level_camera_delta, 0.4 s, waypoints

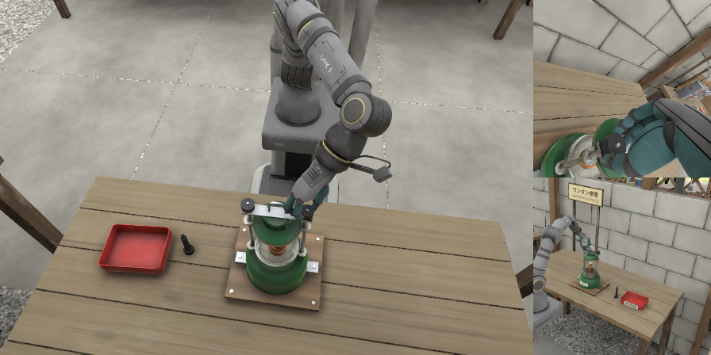R 66 579 354, 1 100 0, -88 1 -48, 19, tips 12 23 104, 19 55 105, 3 53 105. Base. Camera 868, -2 80 60, 100 2 0

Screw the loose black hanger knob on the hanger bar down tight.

R501500499500578502485t506519494i499489497m500495498 B500500500
